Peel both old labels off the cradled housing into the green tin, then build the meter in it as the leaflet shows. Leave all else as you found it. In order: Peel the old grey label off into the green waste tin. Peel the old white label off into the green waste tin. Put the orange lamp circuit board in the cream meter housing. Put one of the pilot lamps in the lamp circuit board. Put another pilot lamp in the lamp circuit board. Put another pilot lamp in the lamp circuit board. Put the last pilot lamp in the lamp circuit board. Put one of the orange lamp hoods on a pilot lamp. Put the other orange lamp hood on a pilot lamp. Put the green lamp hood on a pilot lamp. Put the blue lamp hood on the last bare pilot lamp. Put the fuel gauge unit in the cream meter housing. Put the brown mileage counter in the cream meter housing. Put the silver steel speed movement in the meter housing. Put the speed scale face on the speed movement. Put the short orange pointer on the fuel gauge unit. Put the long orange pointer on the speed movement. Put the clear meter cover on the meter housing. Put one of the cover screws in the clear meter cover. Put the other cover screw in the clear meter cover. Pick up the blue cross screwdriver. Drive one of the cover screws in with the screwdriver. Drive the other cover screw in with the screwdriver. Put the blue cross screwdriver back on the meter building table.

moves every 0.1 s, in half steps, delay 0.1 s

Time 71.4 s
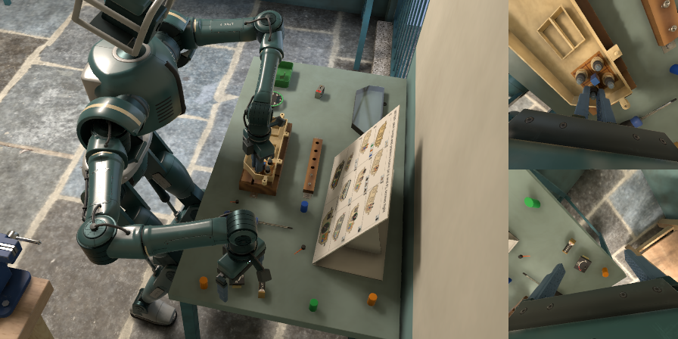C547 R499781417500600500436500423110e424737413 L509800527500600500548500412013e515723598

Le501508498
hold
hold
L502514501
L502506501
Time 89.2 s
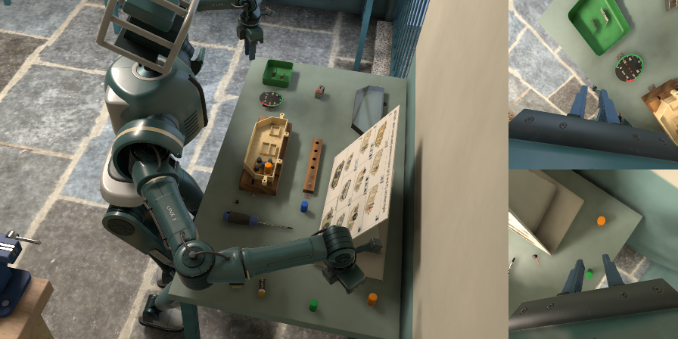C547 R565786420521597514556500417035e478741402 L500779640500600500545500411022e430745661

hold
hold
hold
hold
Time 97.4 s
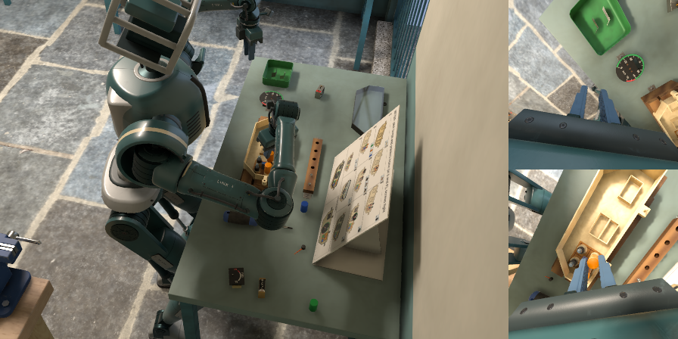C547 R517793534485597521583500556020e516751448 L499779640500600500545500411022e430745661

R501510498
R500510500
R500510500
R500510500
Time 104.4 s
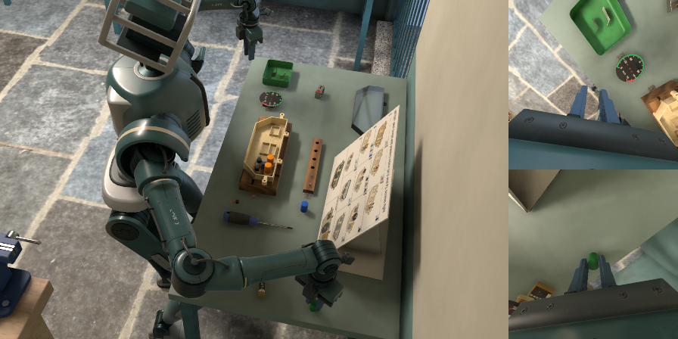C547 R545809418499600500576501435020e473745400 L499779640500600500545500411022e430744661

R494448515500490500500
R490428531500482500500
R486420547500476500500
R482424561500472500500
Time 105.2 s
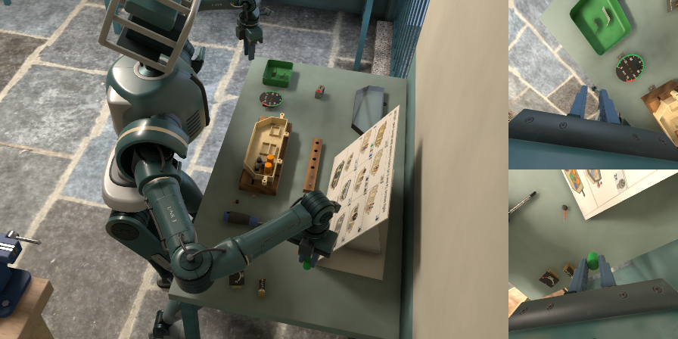C547 R538786441500600499593499463020e476740400 L499779640500600500545500411022e430744661

R471500598502472501500e539502521
R469500597499472502500e544502524
R469502597500470500500e546508528
R470502596500472500500e551510535
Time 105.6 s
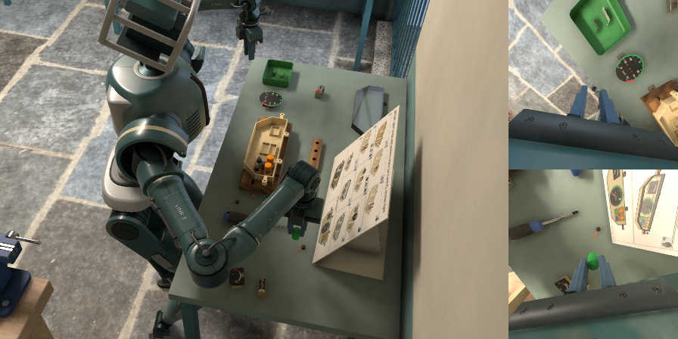C547 R532785460500600500598500481020e483741404 L499779640500600500545500411022e430744661

R470500596502472501500e555508541
R471500598502472501500e558508548
R471500598500472500500
R471500598500472500500
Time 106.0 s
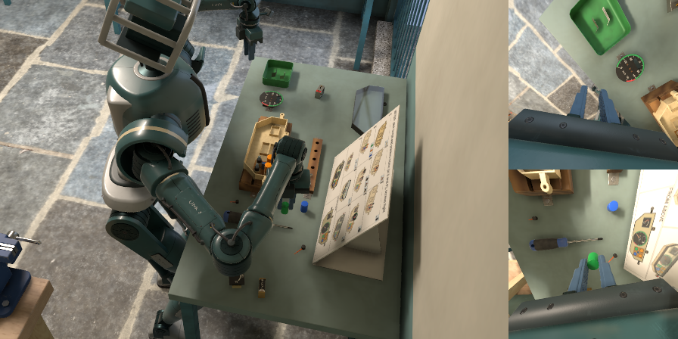C547 R525785484500600500600500506020e499743417 L499779640500600500545500411022e430744661

R470500596502472501500
R469500597502470501500
R471500598500470500500e553488582
R471500598500472500500e549472589
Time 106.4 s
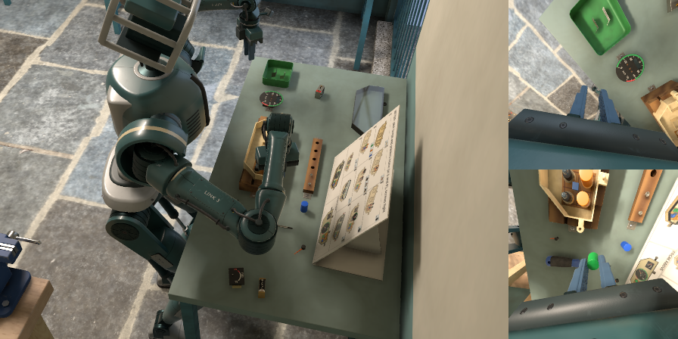C547 R518785506500600500596500528020e511743434 L499779640500600500545500411022e430744661

R469500597503472499500e540480588
R470502596503472499500
R475506582500476500500
R479510568500480500500
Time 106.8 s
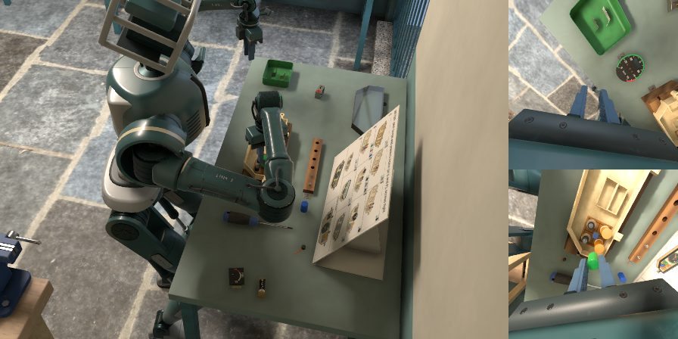C547 R511786527500600500588500548020e519741454 L499779640500600500545500411022e430744661

R487514545502484501500
R492516523502490501500
R498510508
hold
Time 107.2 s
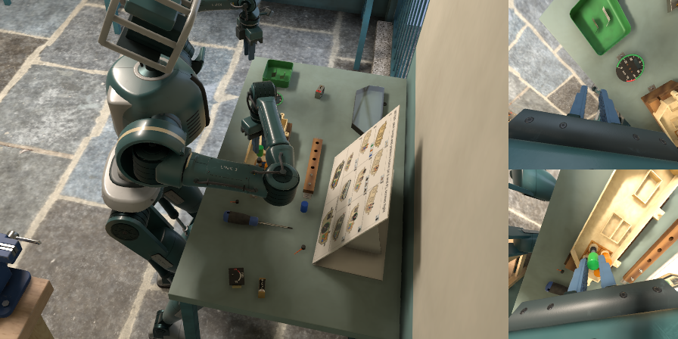C547 R508789535500600500582500557020e520742461 L499779640500600500545500411022e430744661

R500500500
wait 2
R500502500
R500506500
R500510500
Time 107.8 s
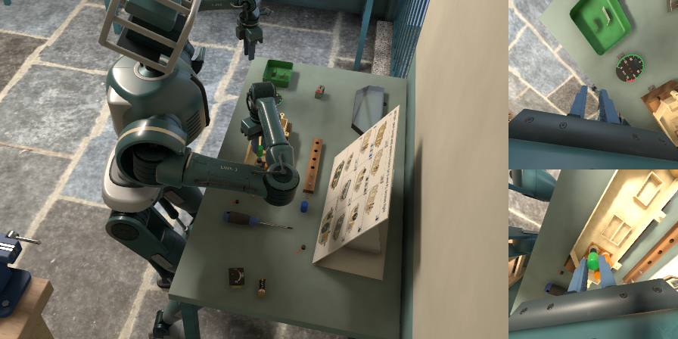C547 R509789535500600500582500557020e520743461 L499779640500600500545500411022e430744661

R500512500
R503512499
R501510498
R500510500
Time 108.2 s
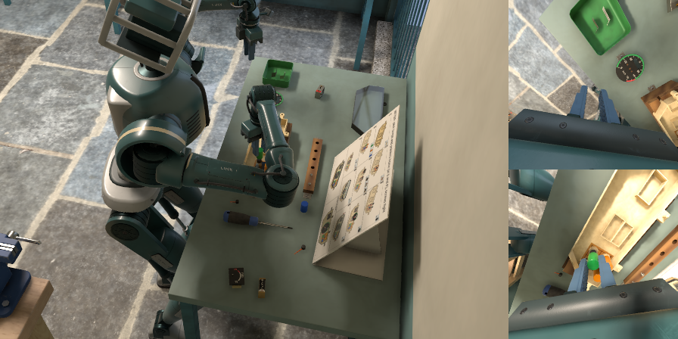C547 R509792535500600500582500557020e520744461 L499779640500600500545500411022e430744661

R499510502
R500510500
R500510500
R500512500
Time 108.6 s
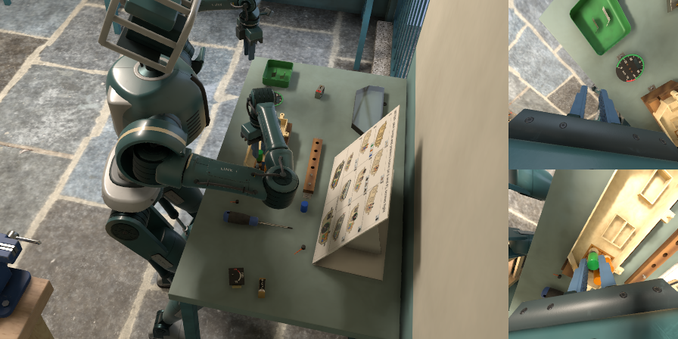C547 R509794535500600500582500557020e520745461 L499779640500600500545500411022e430744661

R500512500
R500510500
R500510500
R500508500
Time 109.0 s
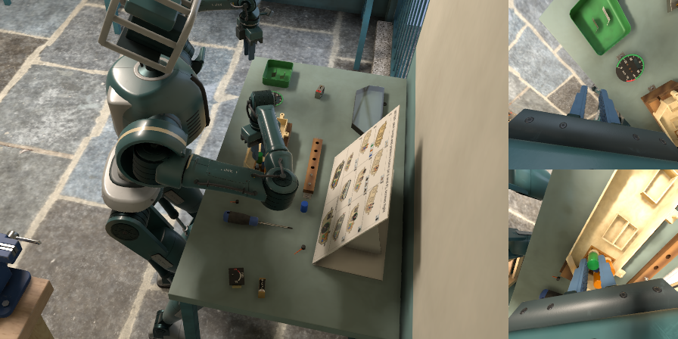C547 R509797535500600500582500557020e519747460 L499779640500600500545500411022e430744661

hold
hold
R500500500500500500510
R500500500500500500508
hold
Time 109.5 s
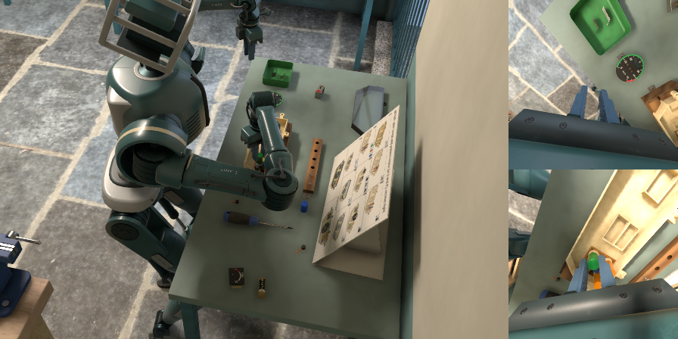C547 R509797535500600500582500557027e519747460 L499779640500600500545500411022e430744661

hold
R500490500
R500470500
R514462487500502500506
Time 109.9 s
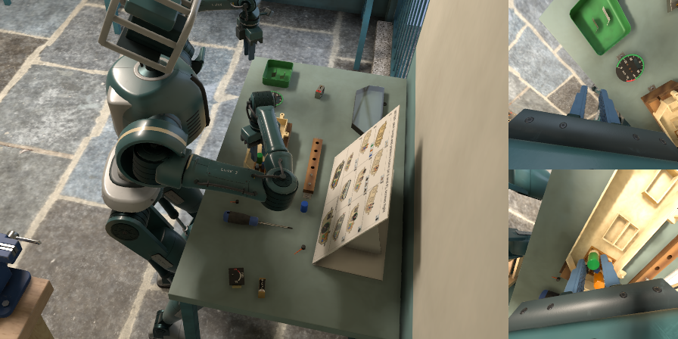C547 R509795535500600500583500556028e520745461 L499779640500600500545500411022e430744661

R537470461500506500500
R559482439500510500500
R567494427500514500500
R572502423500514500500
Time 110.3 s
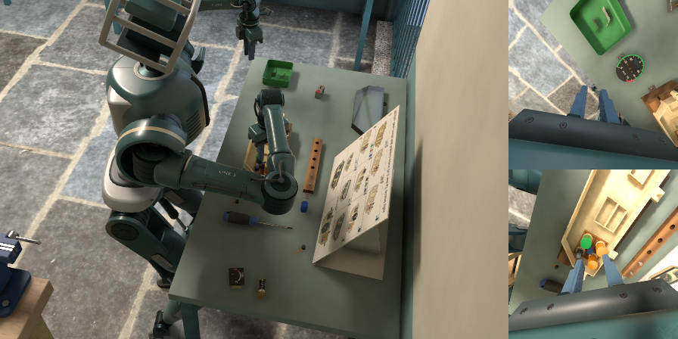C547 R518790526500600500586500552034e517742448 L499779640500600500545500411022e430744661

R574504424500514500500
R573510426498514499500
R570522427498514499500
R561536435500514500500
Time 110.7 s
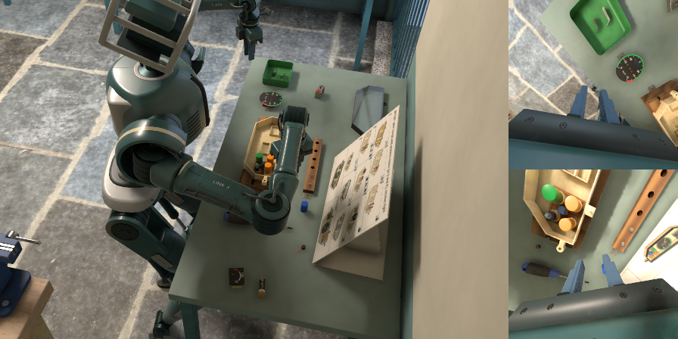C547 R534791509500600500591500542034e512743436 L499779640500600500545500411022e430744661

R549546447500512500500
R535542462499510497500
R521530478
R510516490500502500500
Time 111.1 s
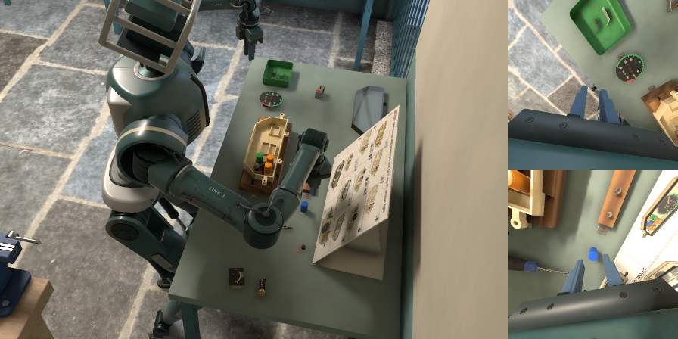C547 R544800499500600500594500534034e509746431 L499779640500600500545500411022e430744661

R504508497500502500500
hold
hold
hold
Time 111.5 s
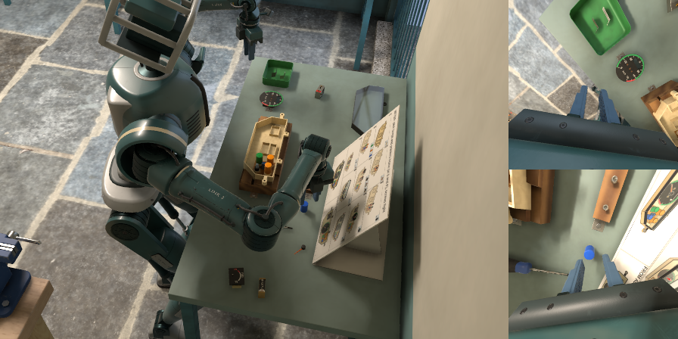C547 R545802498500600500594500533034e509747431 L499779640500600500545500411022e430744661

R500498500
hold
hold
hold
R492510502500500500495
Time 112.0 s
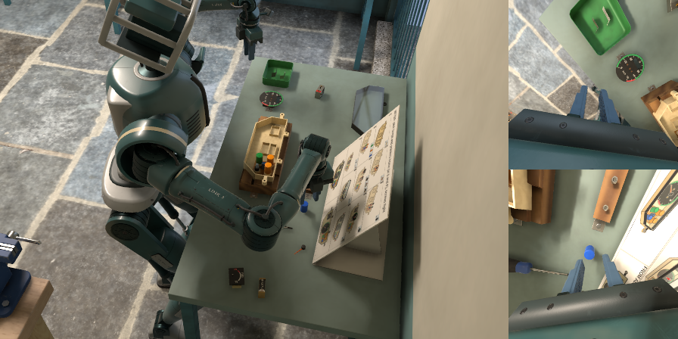C547 R545802498500600500594500533034e509747431 L499779640500600500545500411022e430744661

R485520506
R490524506
R496526503
R500522500
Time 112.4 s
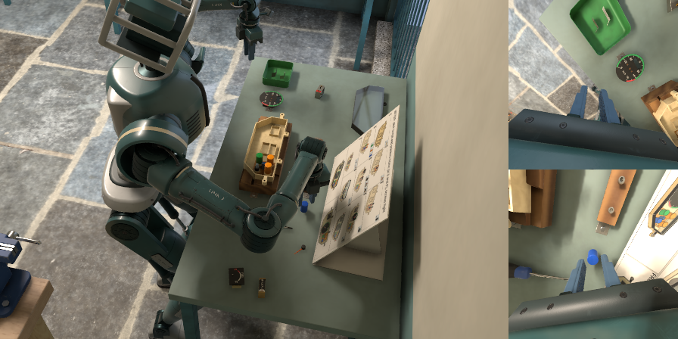C547 R543807499500600500594500533029e509749431 L499779640500600500545500411022e430744661

R500516500
hold
hold
R500500500500500500495
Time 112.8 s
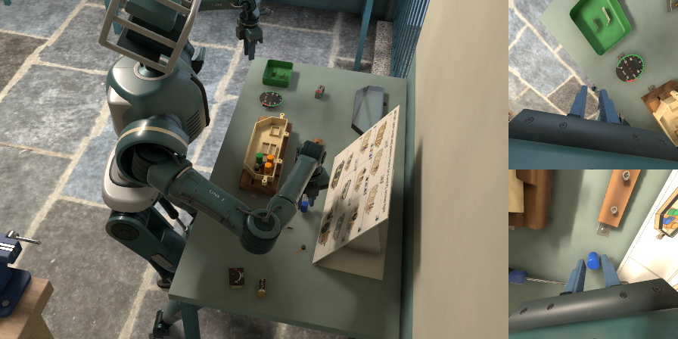C547 R543809499500600500594500533029e508750431 L499779640500600500545500411022e430744661

hold
R500500500500500500495
hold
R500500500500500500495
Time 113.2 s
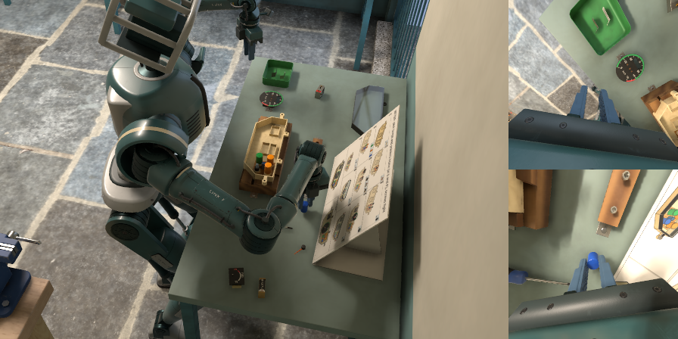C547 R543809499500600500594500533021e508750431 L499779640500600500545500411022e430744661

hold
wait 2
R500488500
R499474502499498502500
R492458507500482500500
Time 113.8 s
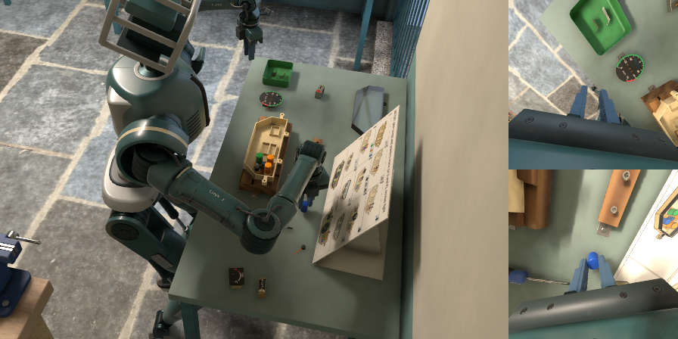C547 R543807499500600500594500534020e509749431 L499779640500600500545500411022e430744661

R484444512500464500500
R477440517500450500500
R472442521500440500500
R470450525499438502500
